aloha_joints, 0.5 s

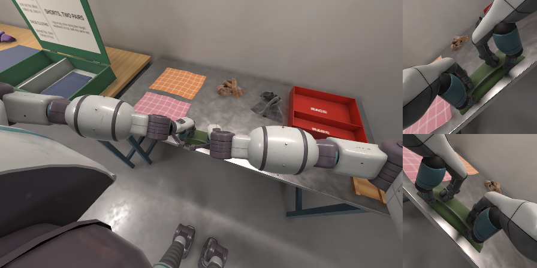R joints 86 24 -106 122 19 -78 90, 497 124 38, 3 2 -100, 93 36 4, 20, tips 22 38 153, 30 77 155, 6 80 154. L joints 62 73 -83 135 14 -58 75, 480 251 38, 3 0 -100, -99 14 -3, 20, tips 22 -38 153, 30 -77 155, 6 -79 154. Torso joints 512. Base. Head 24 57. Camera 156 28 670, 49 22 -84, 41 -91 0
[1.079, 1.279, -1.446, 2.356, 0.245, -1.009, 1.313, 0.17, 0.022, -0.038, 0.153, 0.030, -0.077, 0.155, 0.006, -0.079, 0.154, 1.500, 0.411, -1.843, 2.124, 0.340, -1.361, 1.565, 0.17, 0.022, 0.038, 0.153, 0.030, 0.077, 0.155, 0.006, 0.080, 0.154, 0.512, 0.000, 0.000, 0.000, 0.421, 1.001]

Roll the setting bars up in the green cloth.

[1.101, 1.263, -1.442, 2.340, 0.312, -1.026, 1.274, 0.08, 0.022, -0.043, 0.153, 0.030, -0.071, 0.155, 0.006, -0.073, 0.155, 1.517, 0.401, -1.838, 2.102, 0.398, -1.348, 1.549, 0.00, 0.024, 0.065, 0.145, 0.029, 0.058, 0.149, 0.006, 0.069, 0.152, 0.513, 0.000, 0.000, 0.000, 0.420, 1.001]
